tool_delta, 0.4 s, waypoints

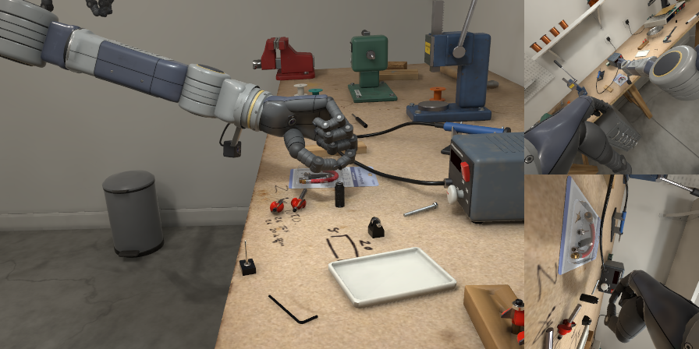R 93 239 655, 43 47 -77, 90 -12 42, 0, tips 17 39 106, 19 53 108, 7 43 72, -9 41 64, -21 39 58. L -356 24 997, 4 100 -8, -95 6 31, 96, tips 15 12 123, 21 -106 124, 4 -106 125, -13 -107 122, -28 -104 102. Camera 298, -2 35 94, 100 7 0

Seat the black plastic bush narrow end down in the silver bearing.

R513499508499498498501t500501499i500498499m500500500r500500500l499500501 L500500500500500500500
